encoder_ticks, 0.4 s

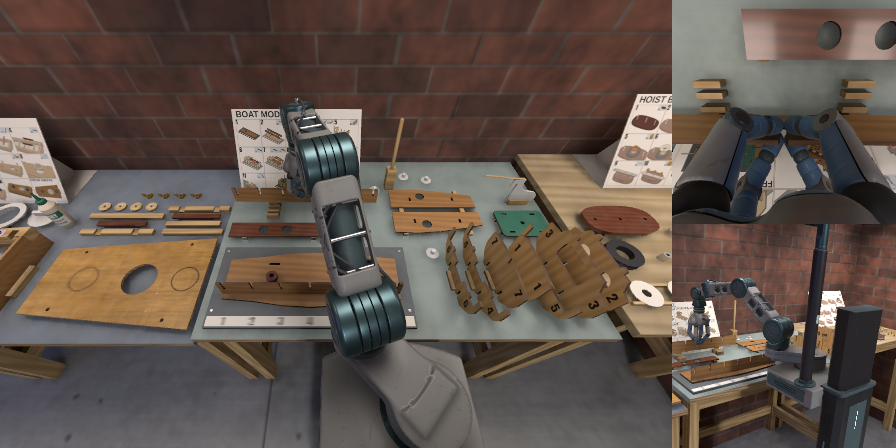R joints -44 27 45 66 0 70 -27, 647 266 44, 0 0 -100, 71 71 0, 8, tips 0 -14 156, 14 0 157, 0 13 157, -13 0 157. Torso joints 580. Base. Head 0 52. Camera 16 163 665, 62 0 -78, 0 -100 0
1542,2353,2557,2796,2047,2839,1738,8,0,-14,156,14,0,157,0,13,157,-13,0,157,580,0,0,2048,2048,2634

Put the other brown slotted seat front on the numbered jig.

1469,2455,2427,2973,1980,2869,1767,0,0,-3,150,-5,0,145,0,-6,145,5,0,146,580,0,0,2048,2049,2634
